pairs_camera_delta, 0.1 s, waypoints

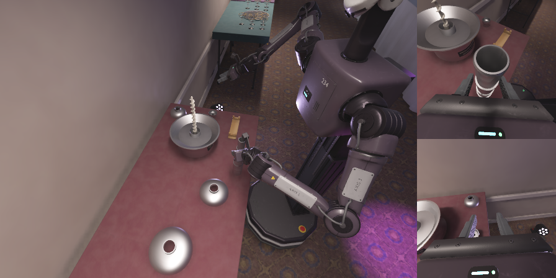R 77 -382 1302, -78 22 59, 28 -72 63, 46. L 155 62 1021, -15 -6 99, 97 -18 14, 59. Base. Camera 984, -2 -66 -75

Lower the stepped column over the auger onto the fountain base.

R: position x=+0 y=+0 z=+0 rotation rx=-0.1 ry=-0.3 rz=-0.4 | L: position x=+0 y=+0 z=+0 rotation rx=-0.1 ry=+0.1 rz=-0.1 grip=-55 | base forward=+0 left=+1 turn_left=+0.0
